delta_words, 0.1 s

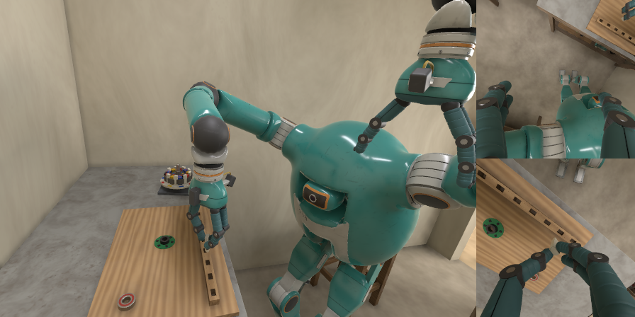R -44 347 433, 0 100 0, 81 0 -58, 7, tips 0 -12 146, 12 9 146, -12 16 147. L 279 106 353, 0 100 0, -60 0 80, 126, tips 0 75 145, 12 -74 147, -12 -74 147. Base. Camera 1286, 3 34 94, 100 -8 0

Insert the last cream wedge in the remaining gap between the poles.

R left 27 up 4 away 58 cw 20 close 3t500502499i500498499m500500500 L right 0 B500500500
